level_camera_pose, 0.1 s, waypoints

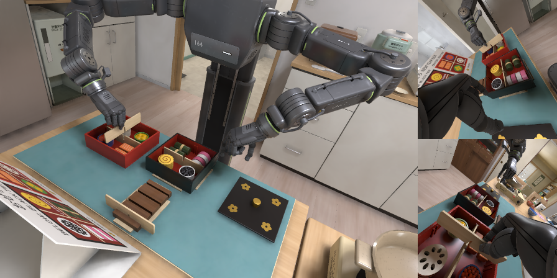R -208 457 631, 10 99 4, 86 -7 -51, 0, tips 13 34 105, 14 46 106, 6 37 56, -8 35 50, -18 34 46. L 142 410 504, 0 100 0, 100 0 -7, 37, tips 13 -5 105, 12 -73 105, 5 -36 62, -8 -34 55, -18 -33 50. Base. Camera 1281, 10 59 80, 99 -17 0
R448614408510599504586493449000t500500500i500500500m500500500r500500500l500500500 L536602376500600500600500493037t500500500i500500500m500500500r500500500l500500500 B500500500

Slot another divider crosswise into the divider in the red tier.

R448617407510599504586493449000t501506498i501494498 L536603376500600500600500493037
